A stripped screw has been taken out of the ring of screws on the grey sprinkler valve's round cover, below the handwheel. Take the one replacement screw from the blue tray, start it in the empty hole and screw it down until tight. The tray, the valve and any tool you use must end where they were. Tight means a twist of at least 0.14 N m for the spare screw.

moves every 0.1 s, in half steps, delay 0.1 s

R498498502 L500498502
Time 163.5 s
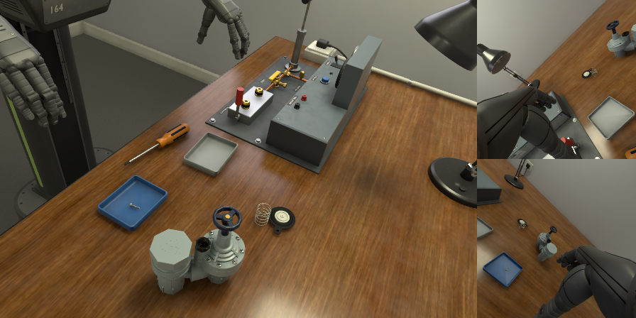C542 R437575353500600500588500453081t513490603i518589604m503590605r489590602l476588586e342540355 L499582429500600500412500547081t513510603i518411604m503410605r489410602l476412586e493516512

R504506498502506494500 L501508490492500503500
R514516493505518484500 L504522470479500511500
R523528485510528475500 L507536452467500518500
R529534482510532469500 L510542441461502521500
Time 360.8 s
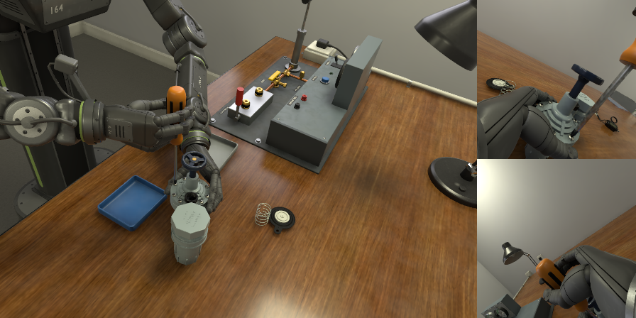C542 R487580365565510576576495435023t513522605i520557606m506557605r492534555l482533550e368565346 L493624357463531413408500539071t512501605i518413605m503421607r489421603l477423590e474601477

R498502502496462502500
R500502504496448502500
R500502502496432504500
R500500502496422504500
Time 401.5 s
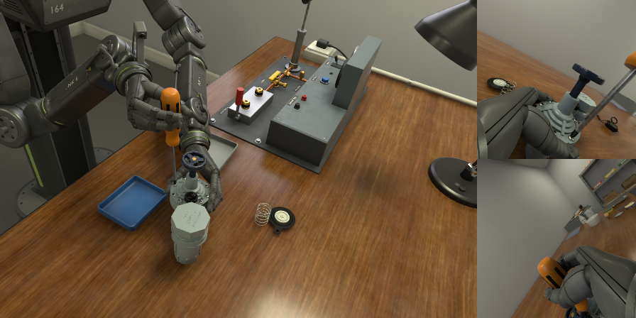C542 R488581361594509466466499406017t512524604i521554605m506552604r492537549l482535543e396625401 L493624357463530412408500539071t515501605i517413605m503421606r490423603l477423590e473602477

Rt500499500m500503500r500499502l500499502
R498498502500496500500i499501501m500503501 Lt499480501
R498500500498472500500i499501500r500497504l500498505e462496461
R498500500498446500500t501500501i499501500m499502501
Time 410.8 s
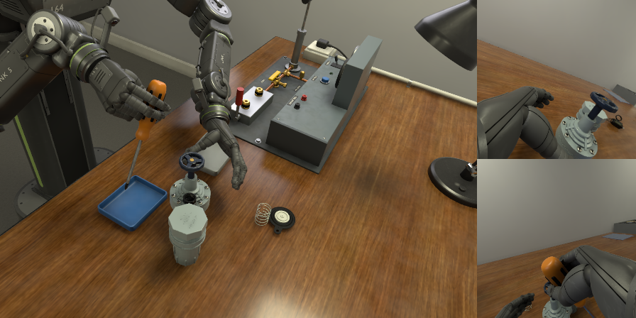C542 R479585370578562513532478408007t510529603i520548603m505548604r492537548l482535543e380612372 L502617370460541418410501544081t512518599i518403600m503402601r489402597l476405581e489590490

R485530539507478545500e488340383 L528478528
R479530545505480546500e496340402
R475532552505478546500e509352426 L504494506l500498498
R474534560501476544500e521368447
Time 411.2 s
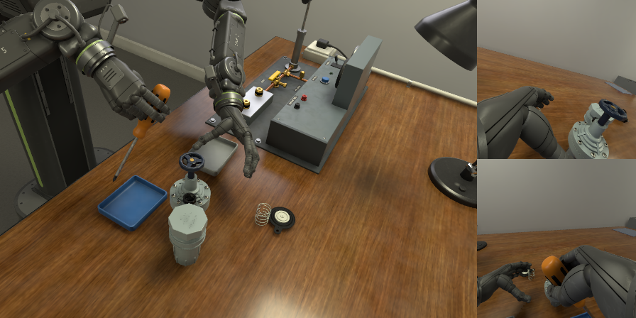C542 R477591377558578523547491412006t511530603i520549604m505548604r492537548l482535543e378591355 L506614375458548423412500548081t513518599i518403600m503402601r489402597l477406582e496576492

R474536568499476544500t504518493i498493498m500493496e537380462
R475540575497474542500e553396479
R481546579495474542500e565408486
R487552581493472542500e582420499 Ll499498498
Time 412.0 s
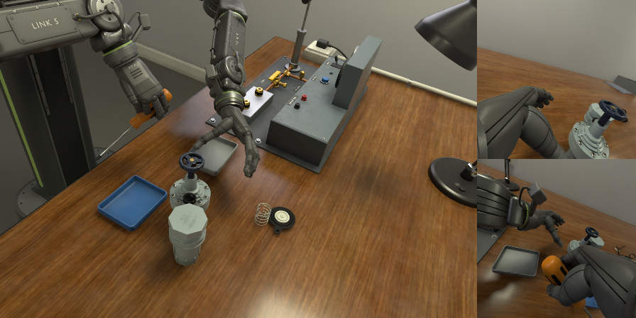C542 R471608401510596527569513429007t512530603i519549604m506548604r492537548l482535543e397559348 L506613375458548423412500548081t512518599i518403600m503402601r489402597l477407582e497576492

R517576579472474532500e644456573
R519578575470476526500e637464583
R522576570471478520500e628470594
R522572560477484513500e608476593
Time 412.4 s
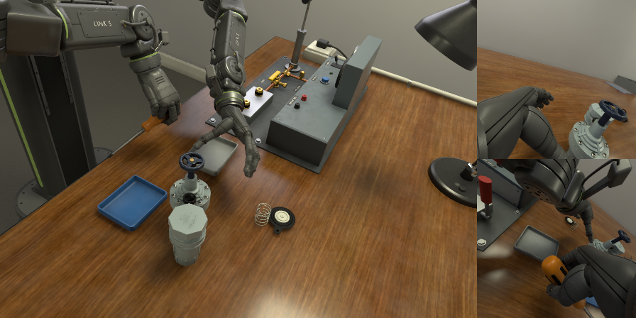C542 R473621413490599512576515437007t512530603i519549604m506548604r492537548l482535543e420551358 L506613375458548423412500548081t512518599i518403600m503402601r489402597l477407582e497576492

R523564546486488507500e583484582
R520556533492494503500e560488564
R517546521e543492551
R511538515e530492536
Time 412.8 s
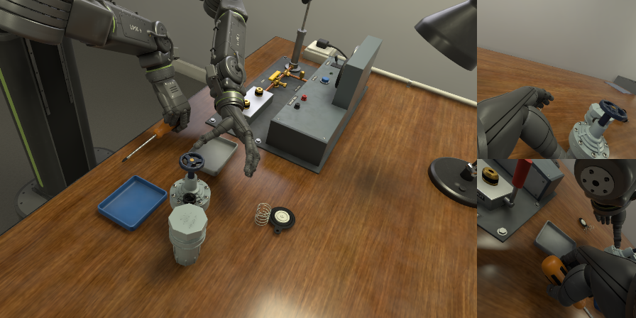C542 R476632420485599503580514441007t512530603i519549604m506548604r492537548l482535543e435548372 L506613375458548423412500548081t512518599i518403600m503402601r489402597l477407582e497576492

R505530508
R502522506
R500518502
R498514502
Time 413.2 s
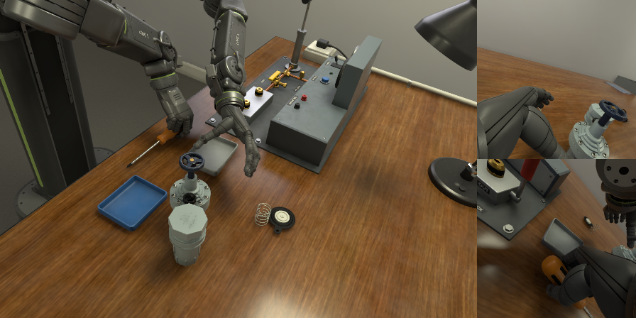C542 R478637421485599502579514441007t512530603i519549604m506548604r492537548l482535543e439548377 L506613375458548423412500548081t512518599i518403600m503402601r489402597l477407582e497576492

hold
hold
hold
hold
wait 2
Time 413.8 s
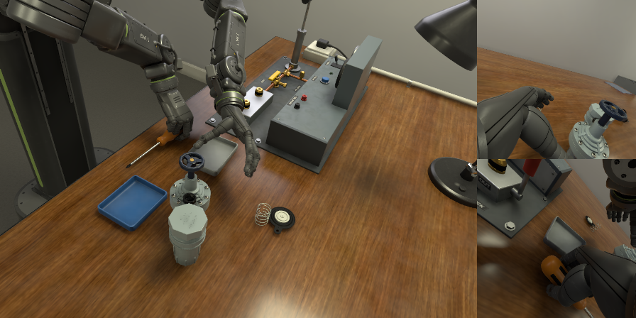C542 R478638421485599502580514441007t512530603i519550604m506548604r492537547l482535543e439549377 L506613375458548423412500548081t512518599i518403600m503402601r489402597l477407582e497576492

R498500500 L496500500
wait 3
R498502500
R498504500t502514495i500493498m499495497
Rt501505498i500498499m500498499
Rt500499500i500501500m500501500
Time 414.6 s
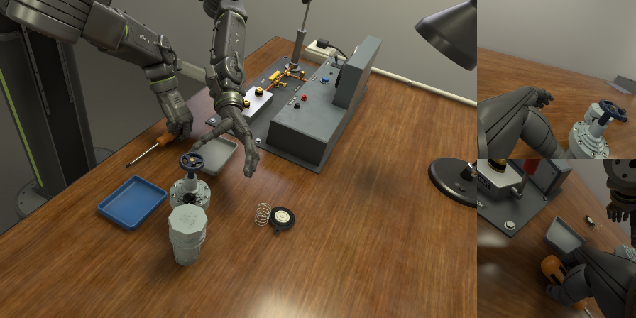C542 R478639421485599502580514441007t512529603i519550604m506548604r492537547l482535543e439549377 L506613375458548423412500548081t512518599i518403600m503402601r489402597l477407582e496576492

Rt500499500i499502500m500502500
Rt500499500i500503501m500502500
Rt500499500i500504501m500503500
Rt500495500i500508501m500507500r500499501l500499501
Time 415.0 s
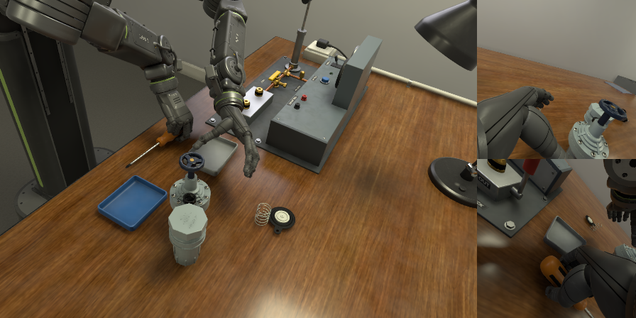C542 R478639421485599502580514441011t512527604i519550603m506550604r492537547l482535543e439549377 L506614375458548423412500548081t512518599i518403600m503402601r489402597l477407582e496576492

Rt500493501i501511502m500508501r500500503l500500502
Rt501493501i501514502r500499504l500499503
Ri501514502m500504501r500498506l501498503
Rt500498500i501516502m500504501l501498504
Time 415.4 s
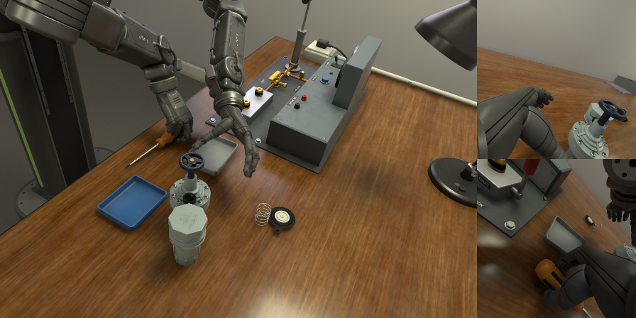C542 R477639421485599502580514441023t512520604i519553604m506557604r492536550l482535545e439549377 L506613375458548423412500548081t512518599i518403600m503402601r489402597l477407582e496576492

Rt500494500i501521501m500508501r500499502
Rt500494500i501523500m500508500r500500502
Ri501523500m500508500l500500502
Rt500497500i501520500m499505500
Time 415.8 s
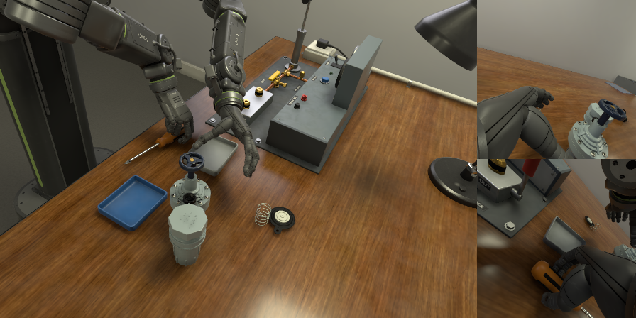C542 R477638421485599502580513441036t513515604i519564604m506563605r492534554l482533549e439549377 L506613375458548423412500548081t512518599i518403600m503402601r489402597l477407582e496576492

Rm500501500r500499501
R500506498
R500500498i502513499m500499500
R498490498i502511499
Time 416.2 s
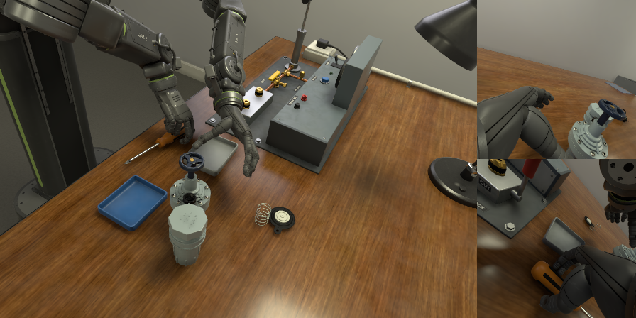C542 R477638421486599502580513441045t513512604i519572605m505567605r492534556l482533550e439549377 L506613375458548423412500548081t512518599i518403600m503402601r489402597l477407582e496576492

R498478498i502507500
R496466498i501498501e492472493
R492454497i499487501e492452497
R490448493i499486500e492438503
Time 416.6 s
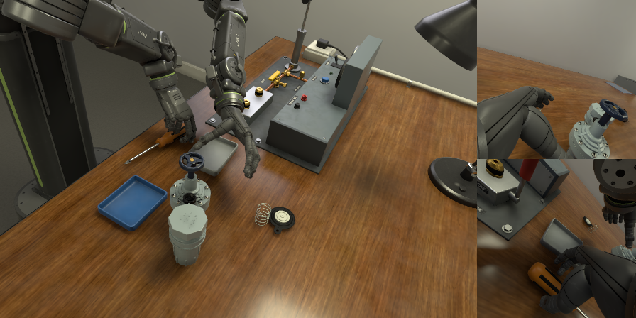C542 R478635421485599502580514441050t513512604i521582605m505567605r492533556l482533550e438547376 L506614375458548423412500548081t512518599i518403600m503402601r489402597l477407582e496576492

R487440489i499489500e482432495
R487436487e477440490
R489450487e479460489
hold
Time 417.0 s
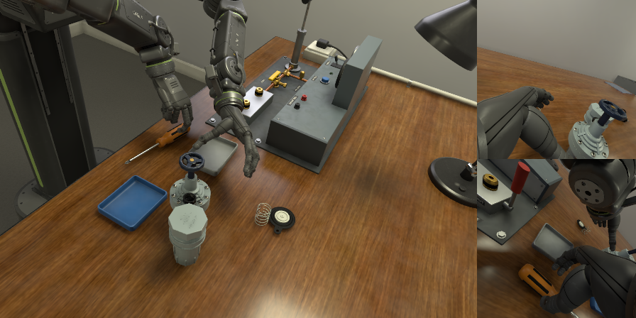C542 R476626419485599503580513441043t513512604i520568605m505567605r492533556l482533550e436537376 L506613375458548423412500548081t512518599i518403600m503402601r489402597l477407582e496576492

hold
hold
hold
hold
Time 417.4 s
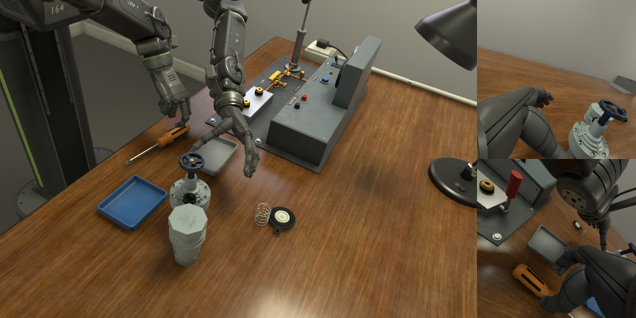C542 R475623418485599502580514441043t513512604i520567605m505567605r492533556l482533550e434534375 L506613375458548423412500548081t512518599i518403600m503402601r489402597l477407582e496576492

Rt500498500i499503500m500501500
Rt500491501i499510501m500507501r500498510l500499503
Rt500483500i498516500m499515501r498510534l501501522
Rt500480499i498516499m498520500r497537546l497520539
Rm498516499r497552536l493549534
Ri499507498r499545515l492551517
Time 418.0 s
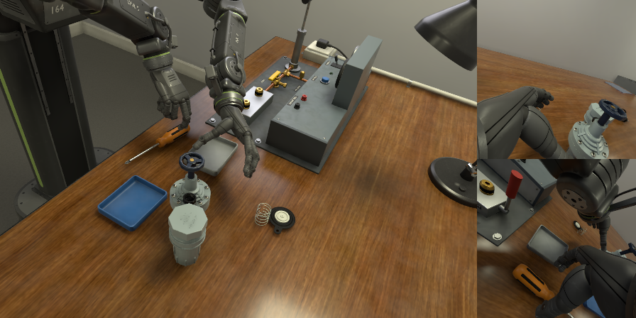C542 R475623418485599502580514441072t512497605i518582606m504580606r490540588l483533571e434534375 L506613375458548423412500548081t512518599i518403600m503402601r489402597l477407582e496576492

Ri500504499r501522501l497538498
Rr501512498l501514495
Rm500501500r500507499l501506497
Rr500506499
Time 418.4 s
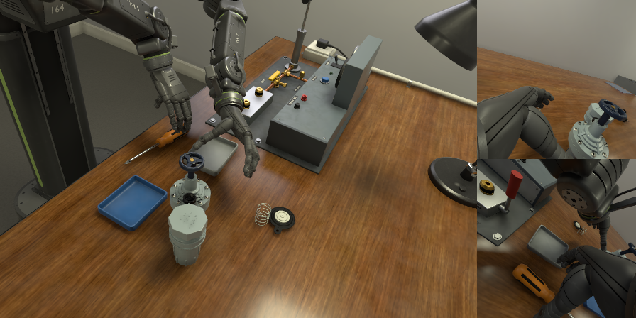C542 R475623418485599502580514441081t512490603i518589604m503589605r490584603l476585587e434534375 L506613375458548423412500548081t512518599i518403600m503402601r489402597l477407582e496576492

R495494490502500498500
R487480453506504496500l500501499
R477464414511508491500
R467450388515510487500e376474404
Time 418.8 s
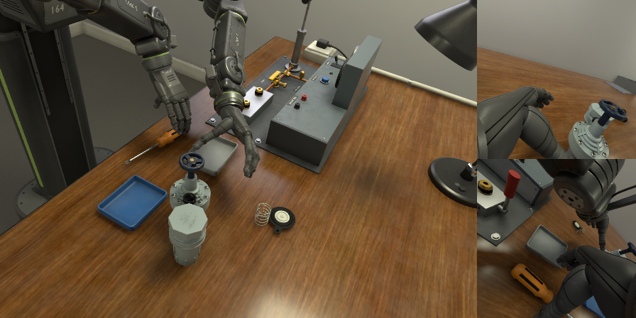C542 R475622416485599503579514441081t513490603i518589604m503590605r490590602l476587586e432534373 L506613375458548423412500548081t512518599i518403600m503402601r489402597l477407582e496576492

R458446379519512483500e345496394
R454444381523512479500e318524394
R453448383528512476500e300556405
R461458385530514472500e300572427
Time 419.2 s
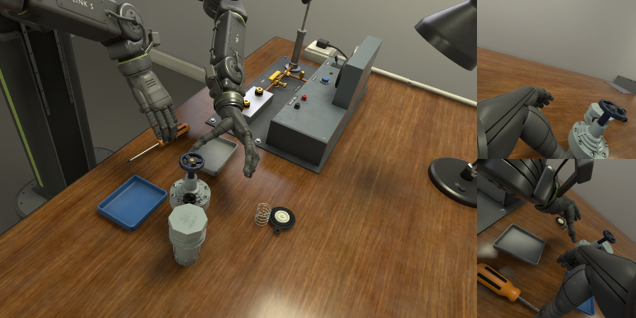C542 R470614398494599514577513438081t513490603i518589604m503590605r490590602l476588585e410532356 L506614375458548423412500548081t512518599i518403600m503402601r489402597l477407582e496576492

R471470384528514468500e315578454
R486484379524516463500
R498498374519516461500
R508508370513516457500
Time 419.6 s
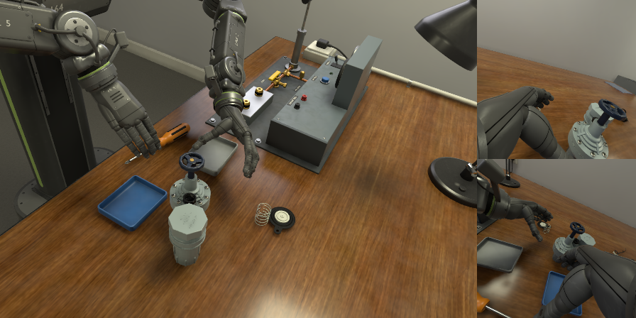C542 R465608380512595530574511434081t513490603i518589604m503590605r490590602l476588585e379544346 L506614375458548423412500548081t512518599i518403600m503402601r489402597l477407582e496576492

R512516371509512454500
R512516375505508452500
R510516380503502452500
R509512388503496454500
